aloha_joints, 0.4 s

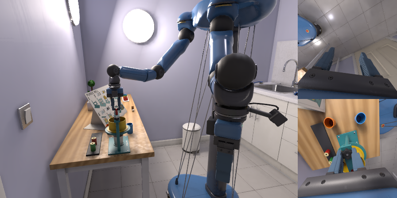R joints -24 42 60 0 -103 -61, 619 23 210, -1 0 -100, -100 9 1, 26. L joints 60 46 63 0 -109 -101, 377 737 263, 0 0 -100, 65 76 0, 71. Torso joints 829. Base. Camera 622 1057 526, -19 -95 -25, -98 20 -2
[1.053, 0.803, 1.100, 0.002, -1.900, -1.761, 0.75, -0.414, 0.742, 1.048, 0.007, -1.794, -1.066, 0.28, 0.829, 0.000, 0.000, 0.000]

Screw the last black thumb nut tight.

[1.055, 0.802, 1.102, 0.002, -1.901, -1.762, 0.75, -0.415, 0.734, 1.064, 0.007, -1.797, -0.205, 0.17, 0.829, 0.000, 0.000, 0.000]
